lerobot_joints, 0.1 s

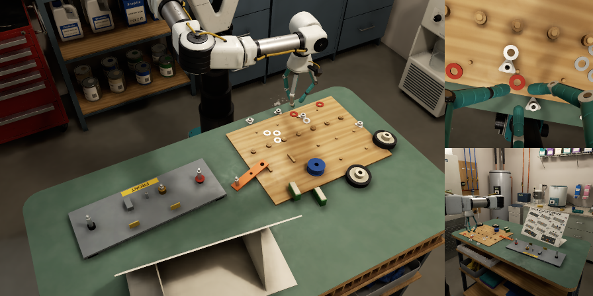R joints 87 9 -93 93 -95 87 13, 415 123 75, 0 0 -100, -32 -95 0, 28, tips 0 -20 199, 18 10 200, -18 10 200. Torso joints 393. Base. Camera 1349 -592 1066, -62 28 -73, 44 90 -2
{"j1.pos": 86.8, "j2.pos": 9.3, "j3.pos": -93.2, "j4.pos": 93.3, "j5.pos": -94.7, "j6.pos": 86.5, "j7.pos": 12.9, "grip.pos": 16, "thumb_x.pos": 0.0, "thumb_y.pos": -20.2, "thumb_z.pos": 199.5, "index_x.pos": 17.6, "index_y.pos": 10.4, "index_z.pos": 199.6, "middle_x.pos": -17.6, "middle_y.pos": 9.6, "middle_z.pos": 199.8, "t1.pos": 393.3, "forward.pos": 0.0, "left.pos": 0.0, "turn_left.pos": 0.0}

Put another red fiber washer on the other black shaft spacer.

{"j1.pos": 86.0, "j2.pos": 8.7, "j3.pos": -93.7, "j4.pos": 92.9, "j5.pos": -95.6, "j6.pos": 85.7, "j7.pos": 12.9, "grip.pos": 16, "thumb_x.pos": 0.0, "thumb_y.pos": -19.8, "thumb_z.pos": 199.5, "index_x.pos": 17.6, "index_y.pos": 9.8, "index_z.pos": 199.9, "middle_x.pos": -17.5, "middle_y.pos": 9.4, "middle_z.pos": 199.8, "t1.pos": 393.4, "forward.pos": 0.0, "left.pos": 0.0, "turn_left.pos": 0.0}
